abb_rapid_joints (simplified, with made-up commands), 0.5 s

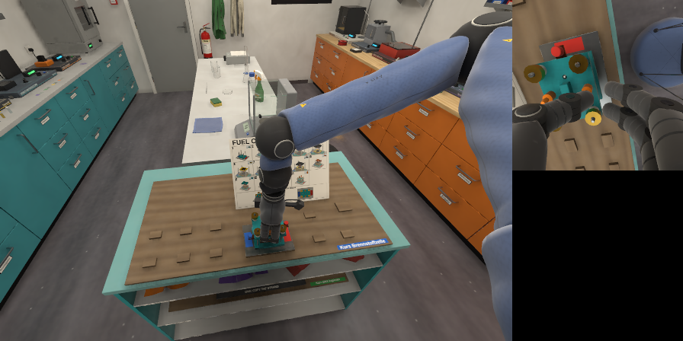R joints 104 28 -112 135 -71 -4 25, 521 -79 150, 5 0 -100, -98 19 -5, 11, tips 0 -16 175, 15 17 178, -15 18 178. Torso joints 776. Base. Head -4 42. Camera 136 -10 759, 74 -5 -67, -6 -100 0
MoveAbsJ [104.3,28.2,-112.4,134.5,-71.3,-4.2,24.8], v10, fine, tool0;
g_MoveTo 11.2;
Set_thumb [0.0,-16.3,174.8];
Set_index [15.2,17.3,177.7];
Set_middle [-15.2,17.6,177.6];
Set_torso [776.1];
Set_base [0.0,0.0,0.0];
Set_head [-3.6,42.0];

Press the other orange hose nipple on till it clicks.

MoveAbsJ [104.8,28.4,-112.3,134.1,-70.6,-1.9,24.2], v10, fine, tool0;
g_MoveTo 100.9;
Set_thumb [0.0,-81.7,172.8];
Set_index [15.2,50.0,178.0];
Set_middle [-15.2,50.2,177.9];
Set_torso [774.3];
Set_head [-3.8,42.0];
